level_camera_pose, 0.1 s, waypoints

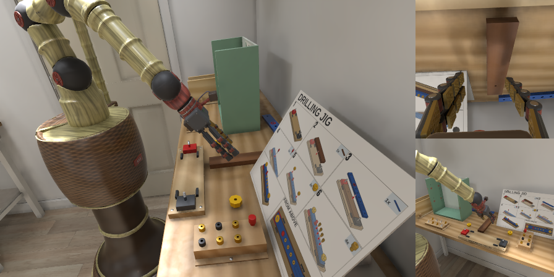R 20 402 675, 58 81 3, -4 -1 100, 72. Base. Camera 488, -6 47 88, 99 12 0
R505600419558581503496499600072 B500500500

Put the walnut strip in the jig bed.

R506602419557582503496499600072
